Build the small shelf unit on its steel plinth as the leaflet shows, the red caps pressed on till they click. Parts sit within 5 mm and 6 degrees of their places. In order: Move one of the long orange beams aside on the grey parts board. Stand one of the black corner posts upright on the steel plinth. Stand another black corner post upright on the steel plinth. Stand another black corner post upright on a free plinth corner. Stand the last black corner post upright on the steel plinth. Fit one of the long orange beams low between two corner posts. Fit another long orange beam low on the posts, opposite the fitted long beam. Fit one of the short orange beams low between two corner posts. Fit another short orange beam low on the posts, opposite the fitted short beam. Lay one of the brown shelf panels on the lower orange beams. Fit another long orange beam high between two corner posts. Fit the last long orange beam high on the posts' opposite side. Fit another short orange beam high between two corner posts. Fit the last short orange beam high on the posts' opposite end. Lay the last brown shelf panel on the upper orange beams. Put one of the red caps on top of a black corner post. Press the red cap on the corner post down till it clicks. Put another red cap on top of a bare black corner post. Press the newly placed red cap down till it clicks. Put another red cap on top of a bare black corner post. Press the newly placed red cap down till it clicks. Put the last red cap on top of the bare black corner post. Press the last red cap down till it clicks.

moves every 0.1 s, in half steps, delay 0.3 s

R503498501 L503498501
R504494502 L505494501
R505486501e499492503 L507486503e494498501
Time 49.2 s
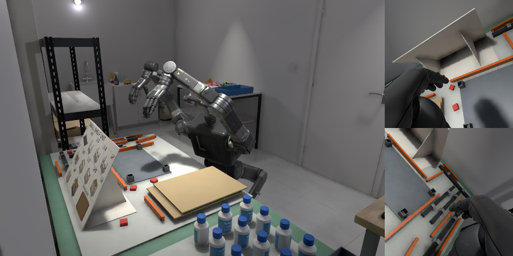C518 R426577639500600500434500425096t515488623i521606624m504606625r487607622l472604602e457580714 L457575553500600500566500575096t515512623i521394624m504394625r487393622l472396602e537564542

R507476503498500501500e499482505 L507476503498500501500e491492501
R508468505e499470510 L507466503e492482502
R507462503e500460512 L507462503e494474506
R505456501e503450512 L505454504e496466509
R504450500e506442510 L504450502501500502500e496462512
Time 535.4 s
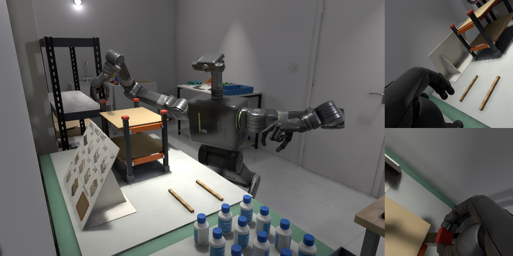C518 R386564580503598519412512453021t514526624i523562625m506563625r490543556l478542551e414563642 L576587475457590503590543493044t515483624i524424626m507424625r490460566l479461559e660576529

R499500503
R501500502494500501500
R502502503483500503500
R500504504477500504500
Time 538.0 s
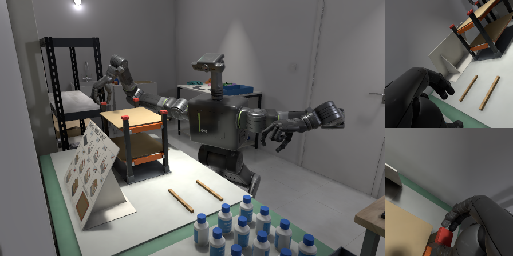C518 R386567582499600501412500452032t514521625i523568626m506569625r490543557l478541551e415573649 L576587475457590503590543493044t515483624i524424626m507424625r490460566l479461559e660576529

R498490497e495498491
R498484497r500501503l500500502e494494487
R498482497r500500502
R495480496
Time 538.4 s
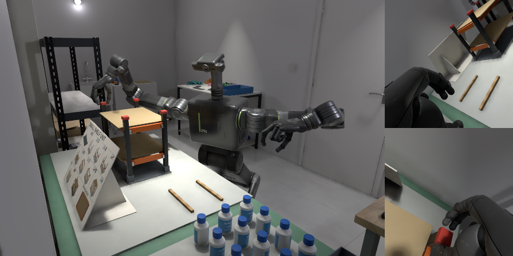C518 R386567582499600501412500452032t515523625i523570626m506570626r490541562l479539558e415573648 L576587475457590503590543493044t515483624i524424626m507424625r490460566l479461559e660576529

R488486491r500499501
R481494488r500499501
R477500488
R479504489
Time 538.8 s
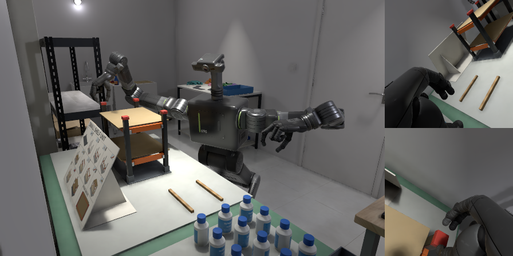C518 R386564581499600501412500452032t515523625i523570626m506570626r490541564l478539559e414571646 L576587475457590503590543493044t515483624i524424626m507424625r490460566l479461559e660577528

R487510494r500500501
R495514496
R499516498
R499520498
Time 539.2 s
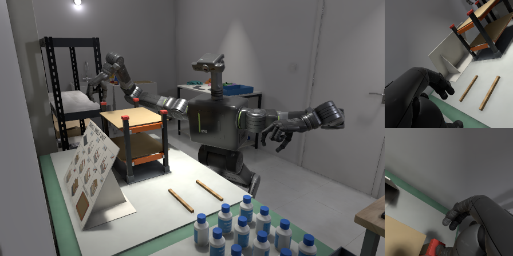C518 R382563579500600501412500452032t515523625i523570626m506570626r490540565l478539559e414570645 L576587475457590503590543493044t515483624i524424626m507424625r490460566l479461559e660577528

R496524500t500499500
R495526499
R493526500
R493524500
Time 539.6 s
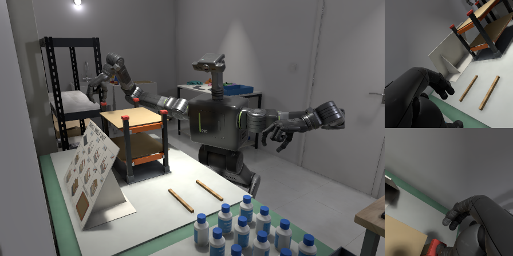C518 R382564579499600500412499452030t515525624i523570626m506570626r490540566l478539559e414571645 L577587475456590503590544493044t515483624i524424626m507424625r490460566l479461559e660576528

R491514501t500496501
R494506501
R497498502
R502494503t501497501
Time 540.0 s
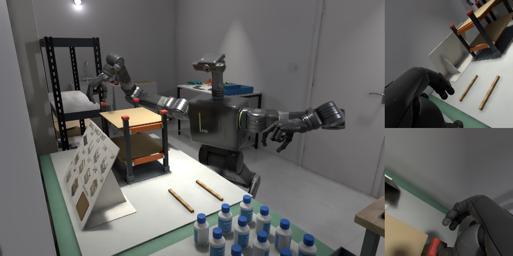C518 R383564579500600500412500452030t515525624i523570626m506570626r490540566l478539559e414571645 L577587474456590503590544493044t515483624i524424626m507424625r490460566l479461559e660576528

R514492508
R521494511t500501500
R522500510
R516506507
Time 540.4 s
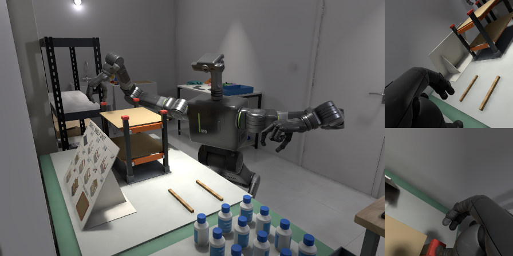C518 R382564579500600501412501452033t515522625i523570626m506570626r490540566l478539559e414570645 L576587474457590503590543493044t515483624i524424626m507424625r490460566l479461559e660577528

R507514503
R502518499t500501500
R498522497
R498518497
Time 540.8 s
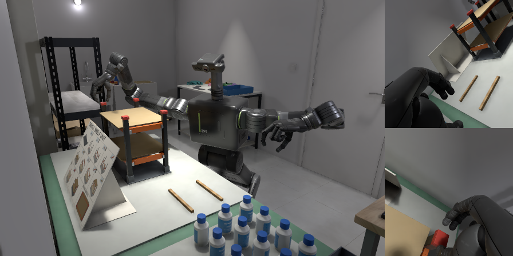C518 R386564581499600501412500452033t515522625i523570626m506570626r490540566l478539559e414572646 L576587475457590503590543493044t515483624i524424626m507424625r490460566l479461559e660577528

hold
R499502498
hold
hold
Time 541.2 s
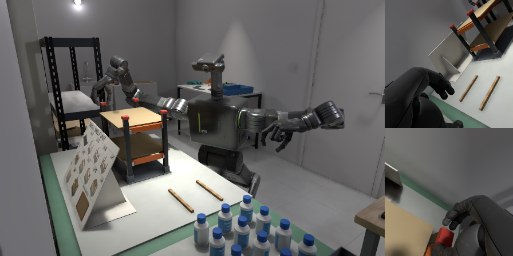C518 R386568581499600501412500452032t515523625i523570626m506570626r490540566l478539559e415574648 L576587475457590503590543493044t515483624i524424626m507424625r490460566l479461559e660577528

Rt500504500i501495500m500496500
Rt500506500i501494500m500494500
Ri500494500
Rt500499500i500493500m500494500
Ri500493500m500499500
Rt500506499i500498499m500498499r500500499
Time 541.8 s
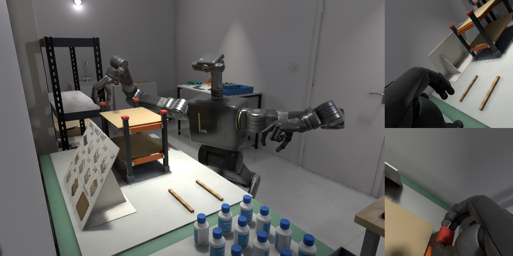C518 R386568581499600501412500452024t515526625i524566626m506566626r490540566l478539559e415575648 L576587475457590503590543493044t515483624i524424626m507424625r490460566l479461559e660577528

Rt501511498i499499499m500498499r500500497l501500498
Rm500498499
Ri499497499m500496499r500500497l501500497
R499494498r500500497
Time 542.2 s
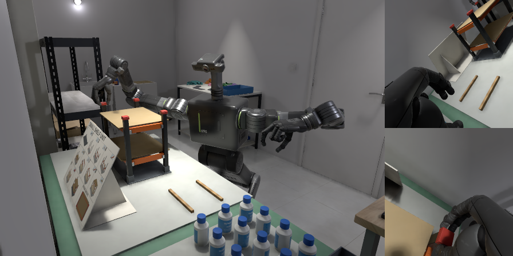C518 R386568581499600501412500452023t515525625i524562626m506564626r490540566l478539559e415575648 L576587475457590503590543493044t515483624i524424626m507424625r490460566l479461559e660577528

R499492498r500500497l500500498
hold
Rr500501498l500501498
hold
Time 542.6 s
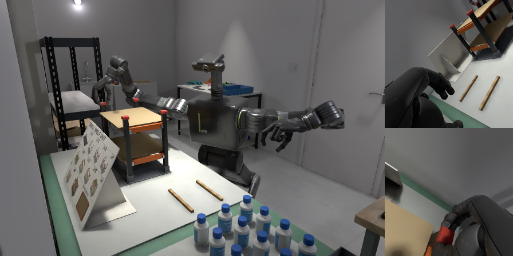C518 R386568581499600501412500452022t515527625i524563626m506564626r490540562l479539556e415575648 L576587475457590503590543493044t515483624i524424626m507424625r490460566l479461559e660577528

hold
R499494498t500506499i500498499m500497499
Rt500501500i500499500m500499500
R501492497t500499500i500501500m500501500r500500501l500500501
Rt500499500i500502500m500502500
Rt500498500i500503500m500503500
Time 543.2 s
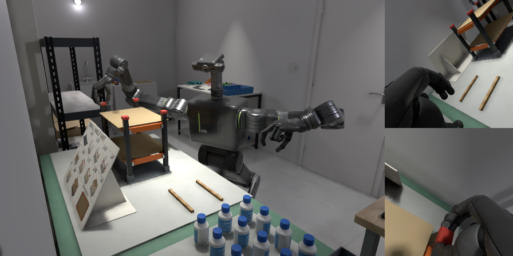C518 R386568581499600501412500452023t515526625i524564626m507564626r490541560l479540554e415574648 L576587475457590503590543493044t515483624i524424626m507424625r490460566l479461559e660577528

Rt500498500i500503500m500503500
R497502499t500494500i500508500m500507500r500499501l500499501
Rt500490499i500512499m500511499r500500502l500500502
Rt500486499i500515499m500515499r500500503l500500502
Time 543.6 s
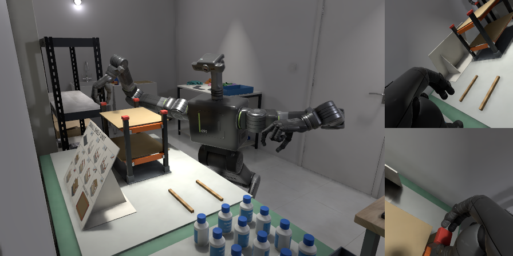C518 R386567581499600501412500452027t515524625i524566626m507567626r490541560l478540555e415574647 L576587475457590503590543493044t515483624i524424626m507424625r490460566l479461559e660576528

Rt500490499i500512499r500500503
Ri500507500l500500502
Rr500500502
hold
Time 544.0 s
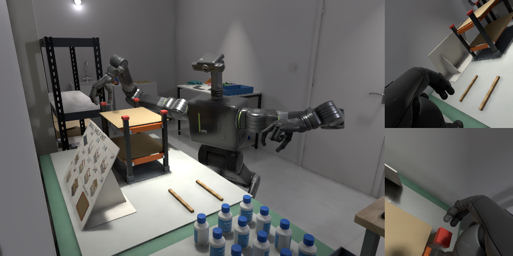C518 R386567581499600501412500452053t515512624i524580625m507581626r490541563l478540557e415574647 L576587475457590503590543493044t515483624i524424626m507424625r490460566l479461559e660577528

Rl501500501
R499494498r500500501l501499501
R499482498
R501470497
R501466497
